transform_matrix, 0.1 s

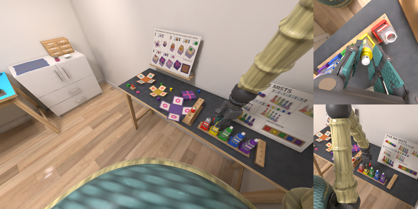R 535 -271 112, 1 0 -100, 99 17 1, 23. Camera 128 16 624, 67 14 -73, 21 -98 0
matrix: -0.167 0.986 0.006 0.535 0.986 0.167 -0.002 -0.271 -0.003 0.006 -1.000 0.112; gripper: 0.023

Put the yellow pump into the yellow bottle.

matrix: -0.166 0.986 0.007 0.535 0.986 0.166 -0.003 -0.271 -0.004 0.006 -1.000 0.109; gripper: 0.038
